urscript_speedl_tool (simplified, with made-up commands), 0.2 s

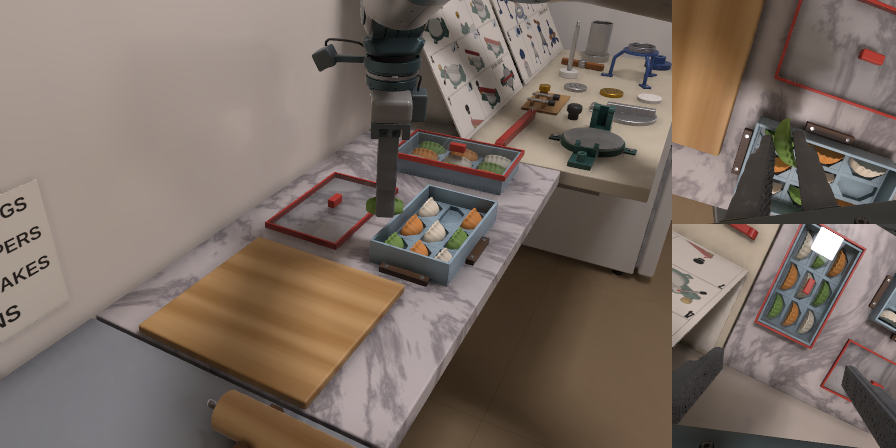R 131 248 1058, 0 100 0, -19 0 -98, 128. L 68 395 738, 0 100 0, 6 0 100, 20. Camera 473, 0 50 86, 100 0 0

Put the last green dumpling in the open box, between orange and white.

right: speedl(in_tool([0.000, 0.000, 0.000, 0.00, 0.00, 0.00]), a=5)
right: rq_move(0)
left: speedl(in_tool([-0.153, 0.105, 0.003, 0.02, -0.02, -1.43]), a=5)
left: rq_move(216)
